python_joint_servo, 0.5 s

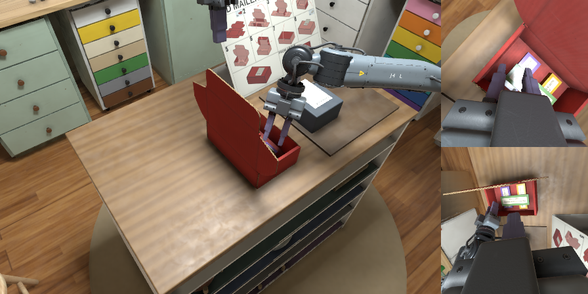R joints 87 33 -85 92 -73 0 148, 553 -85 331, 14 31 -94, 4 -95 -31, 0. L joints 21 17 -47 94 -16 -87 95, 513 103 112, 42 20 -88, 54 -84 7, 31. Torso joints 775. Base. Camera 972 489 787, -37 -51 -78, -81 59 0
right.servo_j([1.516, 0.568, -1.482, 1.611, -1.282, -0.008, 2.591])
right.gripper.move(0.000)
left.servo_j([0.371, 0.303, -0.824, 1.636, -0.280, -1.511, 1.665])
left.gripper.move(0.031)
torso.move(0.775)
base.move(0.000, 0.000, 0.000)

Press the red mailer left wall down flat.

right.servo_j([1.607, 0.131, -1.646, 1.013, -1.253, 0.284, 2.493])
left.servo_j([0.435, 0.479, -0.899, 1.662, -0.468, -1.237, 1.592])
torso.move(0.774)
